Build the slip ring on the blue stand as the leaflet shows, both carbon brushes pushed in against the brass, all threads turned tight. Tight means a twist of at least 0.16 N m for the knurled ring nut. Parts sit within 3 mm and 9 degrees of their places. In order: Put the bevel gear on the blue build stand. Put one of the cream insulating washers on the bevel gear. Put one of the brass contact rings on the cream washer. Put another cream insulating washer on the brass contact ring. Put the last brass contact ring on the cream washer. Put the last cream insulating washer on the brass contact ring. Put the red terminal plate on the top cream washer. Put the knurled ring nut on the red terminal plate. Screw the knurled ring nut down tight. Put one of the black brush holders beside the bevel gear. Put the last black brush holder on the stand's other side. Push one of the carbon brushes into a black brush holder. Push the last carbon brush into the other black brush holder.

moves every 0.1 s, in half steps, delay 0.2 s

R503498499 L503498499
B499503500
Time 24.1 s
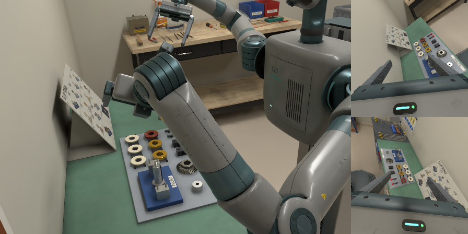C527 R477578566468561428406474520128e563583647 L461584429466556575591540511128e534610355

B496511500
B492523500
B487534500
B484544500
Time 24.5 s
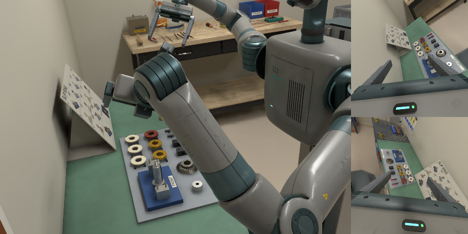C527 R479579564468561427405475520128e566583644 L463584427467557575591539511128e537610352

B481552500
B479558500
B478561500
B478562500
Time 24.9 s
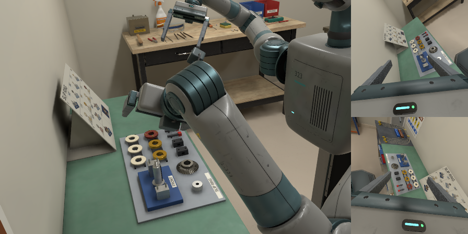C527 R494578548468561428405474520128e577583632 L478584412466556575591540511128e548610340

B478561501
B478558501
B480553500
B483546500
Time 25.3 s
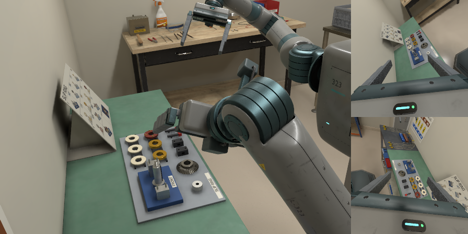C527 R512578528468561428405474520128e595583612 L496584391466556575591540511128e567610320

B487537500
B491526500
B495514500
hold
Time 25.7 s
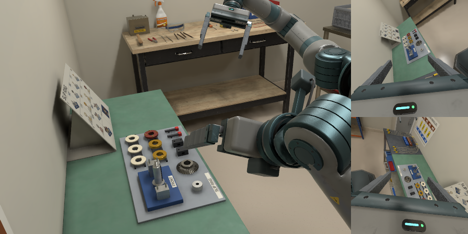C527 R526578513468561428406474520128e610583596 L510584376466556575591540511128e581610304

hold
hold
hold
hold
